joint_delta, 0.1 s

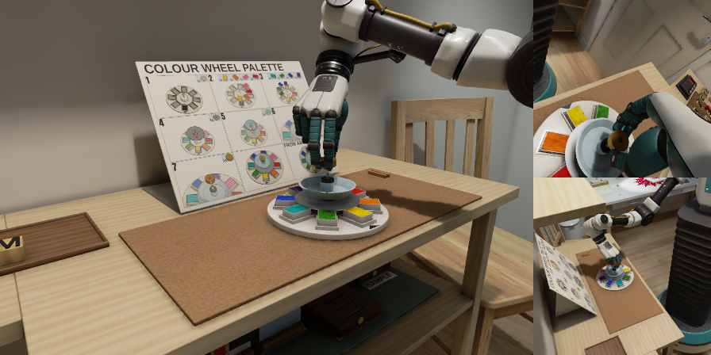R joints 34 22 77 59 -110 -81, 496 -286 106, 0 0 -100, 0 100 0, 22, tips 14 28 124, 24 65 125, 6 66 125, -10 43 56, -22 42 51. Torso joints 386. Base. Camera 317 296 256, 43 -86 -29, -89 -45 -1

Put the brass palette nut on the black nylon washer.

R500500495502501498485t502513496i499493498m500492497r500500500l500500500 B500500500
